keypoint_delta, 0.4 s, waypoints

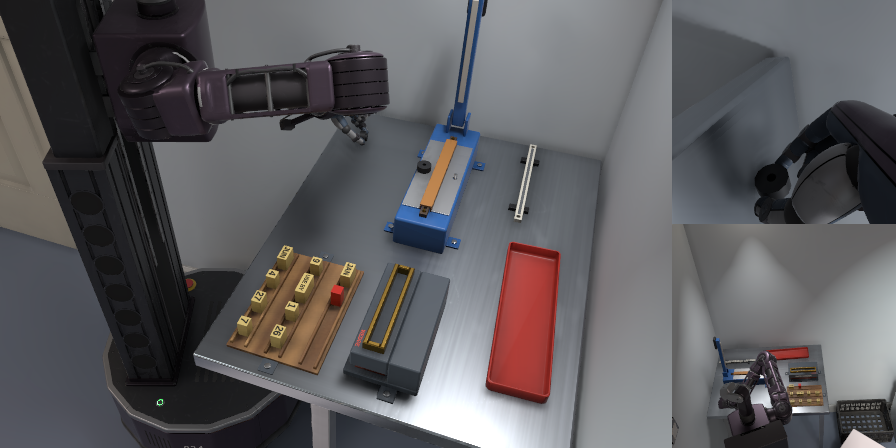R 54 761 1079, 61 78 -16, 25 0 97, 14, tips 13 20 104, 13 57 105, 5 36 62, -8 34 56, -18 33 50. Base. Camera 778, 0 68 73, 100 0 0

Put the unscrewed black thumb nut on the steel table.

R501496500501503514494503487t501510498i501490497m501500495r500500496l501501496 B500500500
